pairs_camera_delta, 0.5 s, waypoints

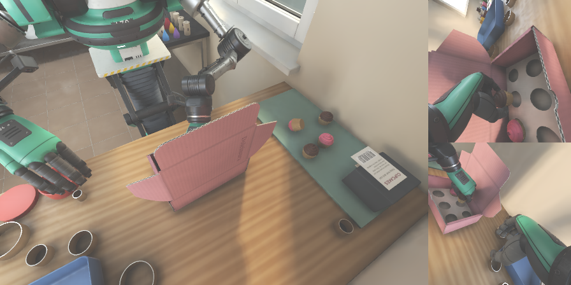R -283 55 390, 11 64 76, 86 31 -39, 40, tips 15 19 124, 21 74 126, 4 74 125, -13 75 122, -28 77 109. L -27 71 534, 38 69 62, 49 -71 51, 22, tips 15 -21 124, 15 -72 126, 6 -44 68, -10 -41 60, -22 -40 55. Base. Camera 1397, 0 -59 -81

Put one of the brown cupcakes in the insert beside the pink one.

R: position x=+0 y=+0 z=+0 thumb thumb_x=+0 thumb_y=+0 thumb_z=+0 index index_x=+0 index_y=-1 index_z=-1 middle middle_x=+0 middle_y=+0 middle_z=+0 ring ring_x=+0 ring_y=+0 ring_z=+0 little little_x=+0 little_y=+0 little_z=+0 | L: position x=+0 y=+4 z=+9 rotation rx=-0.1 ry=-0.1 rz=+0.0 grip=-15 thumb thumb_x=-1 thumb_y=-5 thumb_z=-1 index index_x=+0 index_y=+4 index_z=-1 middle middle_x=+0 middle_y=+0 middle_z=+0 ring ring_x=+0 ring_y=+0 ring_z=+0 little little_x=+0 little_y=+0 little_z=-1 | base forward=+0 left=+0 turn_left=+0.0
